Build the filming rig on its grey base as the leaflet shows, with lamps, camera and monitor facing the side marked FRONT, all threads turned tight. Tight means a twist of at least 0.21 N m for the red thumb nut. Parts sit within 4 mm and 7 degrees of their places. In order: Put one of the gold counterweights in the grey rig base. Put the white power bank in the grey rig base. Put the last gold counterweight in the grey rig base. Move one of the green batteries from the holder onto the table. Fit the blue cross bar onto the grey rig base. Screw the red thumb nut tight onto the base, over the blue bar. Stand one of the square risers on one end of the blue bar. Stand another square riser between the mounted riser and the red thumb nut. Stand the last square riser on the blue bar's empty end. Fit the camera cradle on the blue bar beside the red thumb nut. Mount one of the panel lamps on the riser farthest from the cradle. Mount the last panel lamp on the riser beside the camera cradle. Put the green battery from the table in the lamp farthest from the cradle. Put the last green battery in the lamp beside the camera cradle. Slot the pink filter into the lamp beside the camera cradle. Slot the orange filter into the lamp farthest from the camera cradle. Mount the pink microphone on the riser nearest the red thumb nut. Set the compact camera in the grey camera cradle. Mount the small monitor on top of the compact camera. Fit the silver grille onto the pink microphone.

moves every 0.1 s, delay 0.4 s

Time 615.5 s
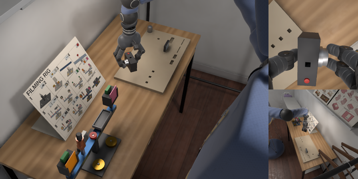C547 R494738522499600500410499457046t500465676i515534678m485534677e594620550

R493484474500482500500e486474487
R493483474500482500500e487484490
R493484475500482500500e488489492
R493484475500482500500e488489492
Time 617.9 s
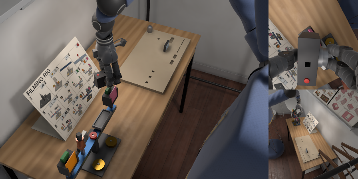C547 R474702457500600500553500415046t500465676i515534678m485534677e558581517

R495519480500482500500e479514495
R496528486500483500500e480523503
R499538492500483501500e481527505
R500544496500484501500e483527505
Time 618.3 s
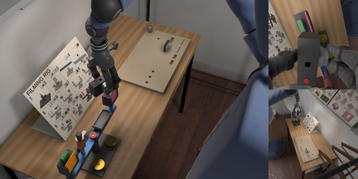C547 R470703446500600500574500433046t500465676i515534678m485534677e551579510

R500546497499488500500e483528505
R501544498500492500500e484528505
R500532498500496501500e489522504
R501519498e494515504
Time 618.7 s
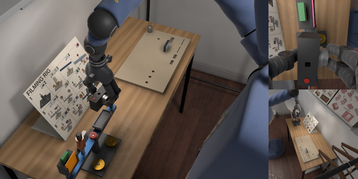C547 R469722442500600500590500457046t500465676i515534678m485534677e542589511

R501507498e498508503
Re500503502
hold
hold
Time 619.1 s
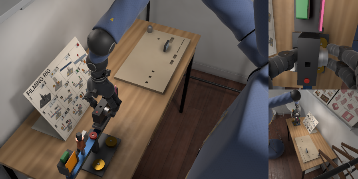C547 R469735442501600500592499462046t500465676i515534678m485534677e536598512

R500499499
hold
R500499499
R500500499
hold
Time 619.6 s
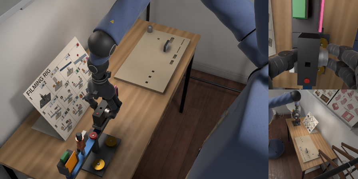C547 R469735442500600500592500461046t500465676i515534678m485534677e536599512

hold
hold
hold
R500500498
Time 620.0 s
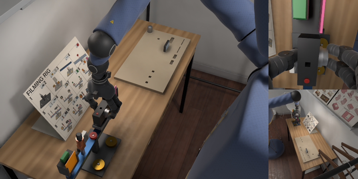C547 R469736442500600500592500461046t500465676i515534678m485534677e536599512

R500502499
R500503499
R500503498
R500504498
R500504499
R500503499
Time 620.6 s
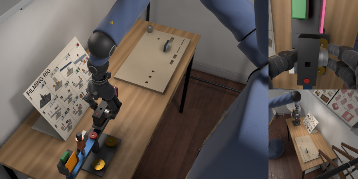C547 R469737442500600500592500461046t500465676i515534678m485534677e535600512

R500503499500499500500
R500503498
R500502498
R500498499
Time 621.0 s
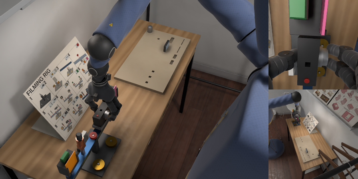C547 R469740442500600500592500461046t500465676i515534678m485534677e534602512

hold
hold
hold
hold
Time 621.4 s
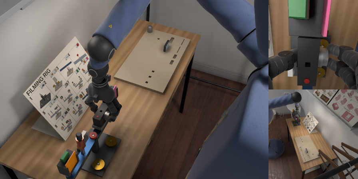C547 R469740442500600499593500462046t500465676i515534678m485534677e534602512

hold
R501499498t500513497i500490498m500490498
Rt500503500i500498500m500498500
Rt500499500i500501500m500501500
Rt500498500i500502500m500502500
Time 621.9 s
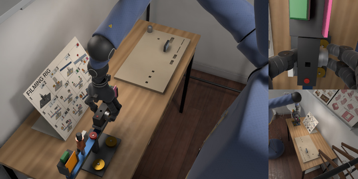C547 R469740442500600499593500462046t500465676i515534678m485534677e534603512

Rt500497500i500503500m500503500
Rt500495500i500505500m500505500
Rt500495500
hold
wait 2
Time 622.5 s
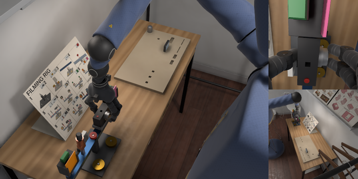C547 R469740442500600499593500462052t500462676i515537678m485537678e534603512

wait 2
R500492499
R500482499t500504500i500496500m500496500
R500468498t500512500i500488500m500488500
R501457499501500500500i500488500
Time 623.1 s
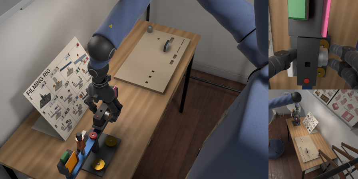C547 R469740442500600499593500462060t500458676i515541678m485540678e534603512

R503450504t500512500i500488500m500488500e522469499
R506451511t500502500i500498500m500499500e528470503
R513461523t500508498i500494499m500494499e534479512
R519475536t500501500i500499500m500499500e539488521
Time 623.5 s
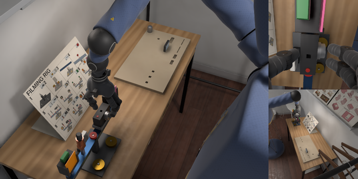C547 R469728442500600500593500462042t500467676i515532678m485532678e539595512

R523492543t500507499i500494499m500494499e539498526
R524505545t500500501i500498500m500498500e536506527
R523512544t500504499i500496499m500497499e534510526
R523513543500501500500t500510497i500491498m500492498e534512525
